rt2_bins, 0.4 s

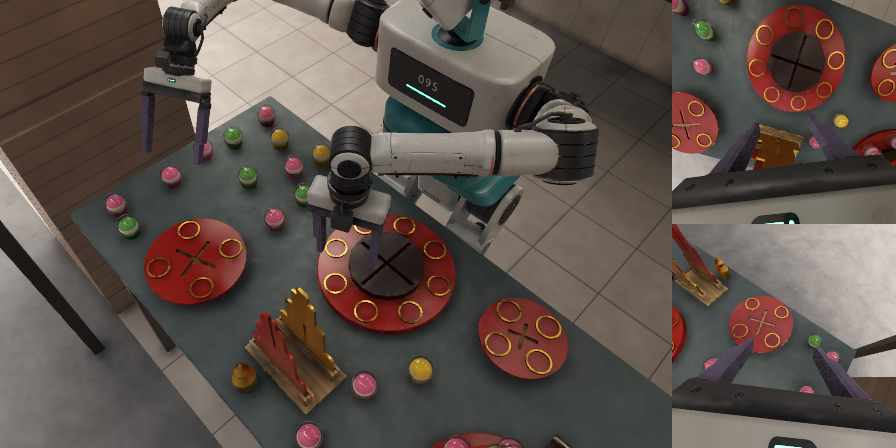R 561 -343 1001, 52 26 -81, 43 -90 -1, 109. L 497 100 1006, 0 0 -100, -39 92 0, 88. Base. Camera 914 458 1832, -44 -40 -80, -68 73 0

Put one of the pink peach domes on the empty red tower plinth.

0 172 74 76 134 115 131 116 162 188 73 129 126 184 115 128 128 128
